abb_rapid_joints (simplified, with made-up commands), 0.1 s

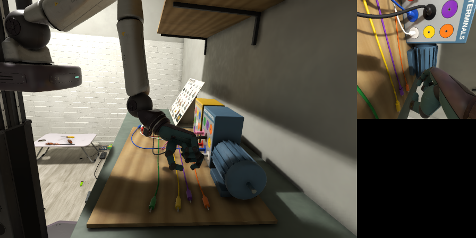R joints 6 67 -10 102 14 -44 -53, 592 -208 891, 21 -71 -67, 96 27 2, 9, tips 17 30 106, 18 64 108, 6 44 74, -10 40 66, -22 39 59. Torso joints 827. Base. Camera 557 -652 1154, 0 97 -26, 100 1 6
MoveAbsJ [6.1,67.0,-10.4,101.5,14.4,-44.2,-52.9], v10, fine, tool0;
g_MoveTo 8.7;
Set_thumb [17.3,30.3,106.3];
Set_index [17.6,64.4,107.6];
Set_middle [6.1,43.7,73.9];
Set_ring [-9.7,39.9,66.0];
Set_little [-21.6,39.3,59.2];
Set_torso [827.1];
Set_base [0.0,0.0,0.0];

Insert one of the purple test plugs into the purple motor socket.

MoveAbsJ [5.6,71.5,-11.5,95.3,24.8,-40.7,-55.9], v300, fine, tool0;
g_MoveTo 8.6;
Set_index [18.0,64.0,107.6];
Set_middle [5.8,43.2,74.1];
Set_ring [-9.7,40.7,66.1];
Set_little [-21.5,39.3,59.3];
Set_base [0.1,0.0,0.0];
